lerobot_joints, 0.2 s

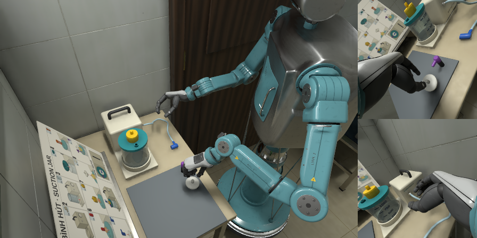R joints 20 10 -40 99 -18 -45 108, 542 -3 920, 47 73 -50, 84 -54 0, 30, tips 15 24 124, 21 70 125, 4 70 126. L joints 4 45 -27 125 10 -74 52, 393 265 849, 0 0 -100, -99 -12 0, 13, tips 15 -27 124, 16 -67 125, 6 -44 74. Torso joints 356. Base. Camera 419 806 1687, 4 -71 -70, -100 -7 1
{"right_j1.pos": 19.5, "right_j2.pos": 10.0, "right_j3.pos": -40.3, "right_j4.pos": 98.7, "right_j5.pos": -17.8, "right_j6.pos": -44.6, "right_j7.pos": 108.3, "right_grip.pos": 31, "right_thumb_x.pos": 15.2, "right_thumb_y.pos": 24.4, "right_thumb_z.pos": 124.5, "right_index_x.pos": 21.1, "right_index_y.pos": 69.6, "right_index_z.pos": 125.4, "right_middle_x.pos": 4.2, "right_middle_y.pos": 69.5, "right_middle_z.pos": 125.6, "left_j1.pos": 3.5, "left_j2.pos": 44.9, "left_j3.pos": -27.1, "left_j4.pos": 125.5, "left_j5.pos": 10.1, "left_j6.pos": -73.6, "left_j7.pos": 52.0, "left_grip.pos": 14, "left_thumb_x.pos": 15.2, "left_thumb_y.pos": -26.7, "left_thumb_z.pos": 124.1, "left_index_x.pos": 15.6, "left_index_y.pos": -66.5, "left_index_z.pos": 125.1, "left_middle_x.pos": 6.3, "left_middle_y.pos": -43.9, "left_middle_z.pos": 74.2, "t1.pos": 355.6, "forward.pos": 0.0, "left.pos": 0.0, "turn_left.pos": 0.0}

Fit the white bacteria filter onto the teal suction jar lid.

{"right_j1.pos": 19.5, "right_j2.pos": 10.0, "right_j3.pos": -40.3, "right_j4.pos": 98.7, "right_j5.pos": -17.8, "right_j6.pos": -44.6, "right_j7.pos": 108.3, "right_grip.pos": 32, "right_thumb_x.pos": 14.7, "right_thumb_y.pos": 24.8, "right_thumb_z.pos": 124.4, "right_index_x.pos": 21.0, "right_index_y.pos": 69.7, "right_index_z.pos": 125.4, "right_middle_x.pos": 4.2, "right_middle_y.pos": 69.7, "right_middle_z.pos": 125.7, "left_j1.pos": 2.5, "left_j2.pos": 43.7, "left_j3.pos": -28.0, "left_j4.pos": 122.2, "left_j5.pos": 7.9, "left_j6.pos": -70.1, "left_j7.pos": 52.1, "left_grip.pos": 14, "left_thumb_x.pos": 15.3, "left_thumb_y.pos": -28.1, "left_thumb_z.pos": 124.1, "left_index_x.pos": 15.5, "left_index_y.pos": -66.9, "left_index_z.pos": 125.1, "left_middle_x.pos": 6.3, "left_middle_y.pos": -43.7, "left_middle_z.pos": 74.7, "t1.pos": 355.5, "forward.pos": 0.0, "left.pos": 0.1, "turn_left.pos": 0.0}
